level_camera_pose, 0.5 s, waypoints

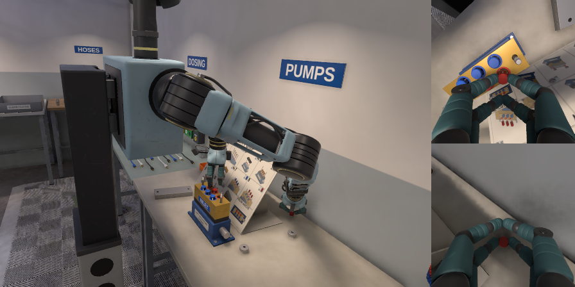R 341 569 922, 23 77 60, 94 0 -35, 0, tips 18 -7 128, 19 7 127, -19 15 130, -19 -14 130. L 23 445 866, -1 100 0, 10 0 99, 10, tips 19 13 130, 19 -14 131, -19 -5 127, -19 5 127. Base. Camera 1410, 2 32 95, 100 -5 0
R585642480523577560594500465000t500500500i500500500m500500500r500500500 L506611467499600500510500599010t500500500i500500500m500500500r500500500 B500500500

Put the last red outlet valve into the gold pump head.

R585636481523577560594500465011t500494504i500507504m500498501r500499501 L506612467500600500510500599000t500470482i497543466m500532474r500468474
